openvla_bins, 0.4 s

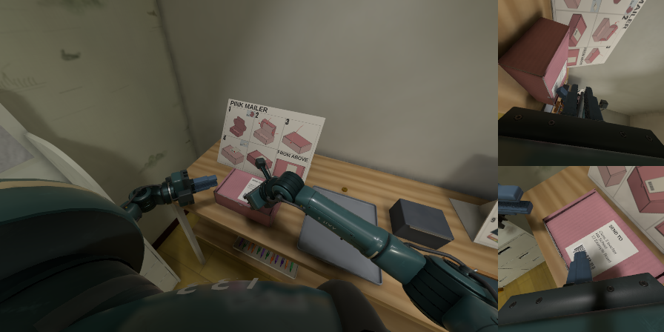R 3 102 598, -43 25 87, 74 -46 50, 0. L -119 50 582, 91 -23 35, 3 -80 -60, 13. Base. Head 26 42. Camera 563, 0 -74 -67

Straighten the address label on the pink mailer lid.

128 132 130 128 128 128 0 116 119 129 128 128 128 31 128 128 128 128 128
